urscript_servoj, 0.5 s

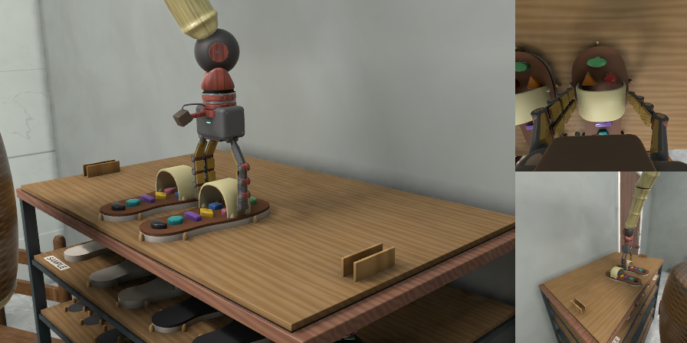R joints 38 26 41 84 0 29 -31, 473 -347 52, 0 0 -100, -13 -99 0, 106. Torso joints 347. Base. Camera -279 -1153 369, 71 67 -24, 68 -73 -3
servoj([0.6678, 0.4461, 0.7098, 1.4727, 0.0066, 0.5072, -0.5431])
rq_move(50)
set_torso([0.347])
set_base([0.000, 0.000, 0.0000])

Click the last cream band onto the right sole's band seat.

servoj([0.6687, 0.3430, 0.6699, 1.5228, 0.0057, 0.5996, -0.5428])
set_base([0.000, 0.000, 0.0001])
